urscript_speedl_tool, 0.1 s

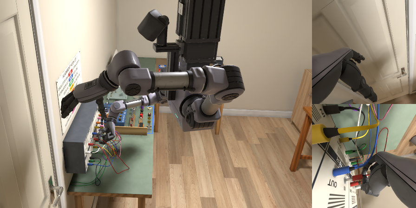R -303 1066 1528, -59 7 -80, 45 86 -25, 0, tips 13 38 107, 21 53 110, 5 45 63, -12 43 56, -28 40 50. L -207 483 849, -17 98 14, 98 16 8, 96, tips 15 12 123, 26 -105 124, 5 -106 125, -16 -106 122, -40 -102 103. Base. Camera 2103, 2 47 88, 100 -4 0

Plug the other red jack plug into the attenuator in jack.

speedl(in_tool([0.003, 0.000, -0.004, -0.02, -0.03, -0.04]), a=5) # right
rq_move(255) # right
set_thumb([0.002, 0.011, -0.009]) # right
set_index([0.000, -0.011, -0.010]) # right
set_middle([0.000, 0.000, 0.000]) # right
set_ring([0.000, 0.000, 0.000]) # right
set_little([0.000, 0.000, 0.000]) # right
speedl(in_tool([0.000, 0.000, 0.000, 0.00, 0.00, 0.00]), a=5) # left
rq_move(0) # left
set_thumb([0.000, 0.000, 0.000]) # left
set_index([0.000, 0.000, 0.000]) # left
set_middle([0.000, 0.000, 0.000]) # left
set_ring([0.000, 0.000, 0.000]) # left
set_little([0.000, 0.000, 0.000]) # left
set_base([0.000, 0.000, 0.00])
